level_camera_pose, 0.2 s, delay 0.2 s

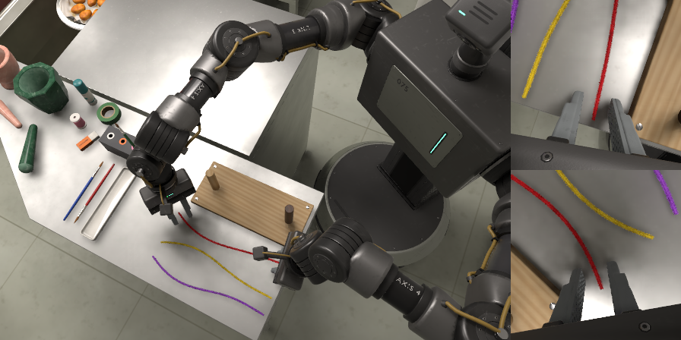R -238 913 274, 11 94 -32, -86 -7 -50, 27. L -3 913 159, -32 94 12, 33 -1 94, 30. Base. Camera 1792, -6 92 39, 100 6 0
R440728319511594468414493450027 L499728290468594512533499594030 B500500500

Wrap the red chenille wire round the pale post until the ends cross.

R440729319511594468414493450027 L499729290468594512533499594027
